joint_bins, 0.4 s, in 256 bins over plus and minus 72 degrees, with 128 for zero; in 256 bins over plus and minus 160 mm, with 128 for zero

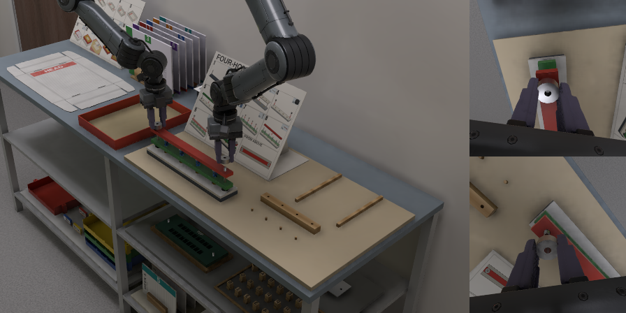R joints -18 56 -68 116 -2 -61 22, 39 -231 149, -2 -4 -100, -85 53 0, 27. L joints -18 33 -77 106 29 -68 -55, 29 91 130, 0 0 -100, 96 -28 0, 27. Torso joints 736. Base. Camera -1023 -1422 1145, 58 62 -53, 74 -67 2

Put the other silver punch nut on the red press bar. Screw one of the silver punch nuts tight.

128 123 133 123 117 122 133 0 128 128 128 128 128 128 128 1 128 128 128 128
